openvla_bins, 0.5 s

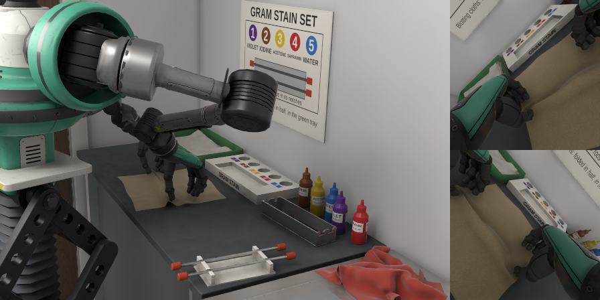R -107 105 1457, -1 95 30, 73 -20 65, 44, tips 15 16 125, 21 76 126, 4 74 126, -13 72 122, -28 74 109. L -195 52 1621, 0 95 30, -93 11 -35, 23, tips 15 -30 124, 21 -68 125, 4 -68 125, -13 -63 122, -28 -65 109. Base. Camera 1422, 1 -95 -31

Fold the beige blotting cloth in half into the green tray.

128 124 127 128 128 128 115 128 129 128 128 129 128 128 129 128 128 131 128 128 131 128 131 123 128 128 128 128 95 128 134 128 128 124 128 128 123 128 128 120 128 128 121 128 128 128 128
